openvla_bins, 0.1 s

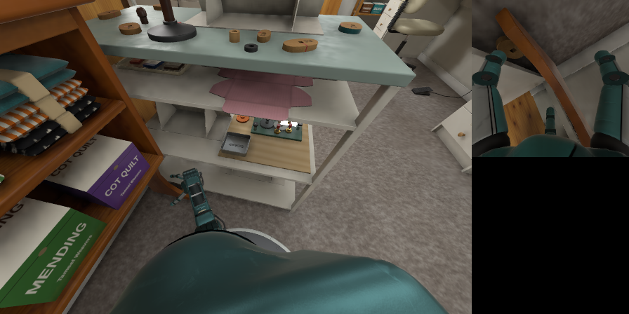R -308 180 864, -72 36 60, -68 -16 -72, 148, tips 0 -85 153, 73 42 153, -73 42 152. Base. Head -24 52. Camera 915, 0 -61 -79

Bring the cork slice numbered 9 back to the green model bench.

121 128 134 128 128 128 255 128 128 128 128 128 128 128 128 128 128 128 128 128 128
